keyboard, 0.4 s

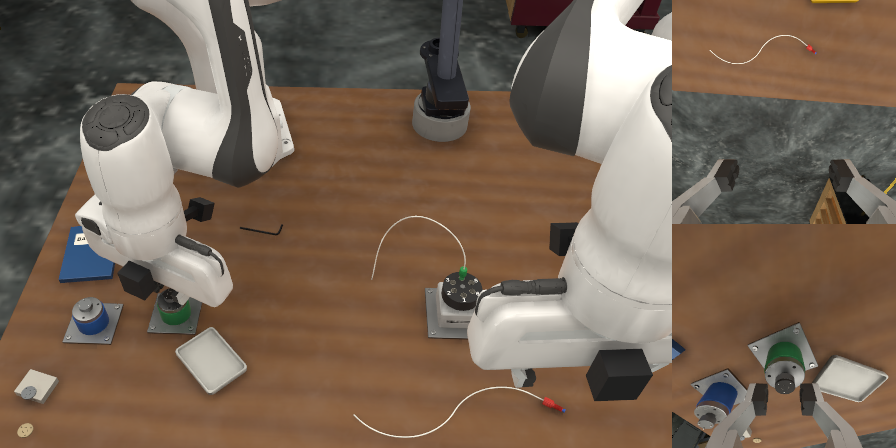R -224 695 533, 0 100 0, 89 0 -46, 28. L 207 496 292, 0 100 0, 100 0 4, 80. Camera 755, 0 73 68, 100 0 0

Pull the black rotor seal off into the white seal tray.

R> f2 s1
